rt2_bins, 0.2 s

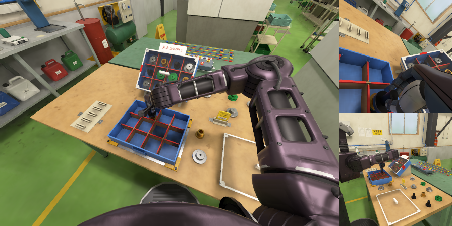R 470 85 117, 9 5 -100, 86 49 10, 13, tips 13 26 104, 20 52 105, 5 52 105, -9 35 48, -18 34 43. Base. Head 0 52. Camera 127 -1 525, 62 0 -79, 0 -100 0

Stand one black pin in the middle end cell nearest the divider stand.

0 123 167 127 128 128 126 254 128 128 128 128 128 128 128 128 128 128 128 128 128 128 128 128 128 128 128 128
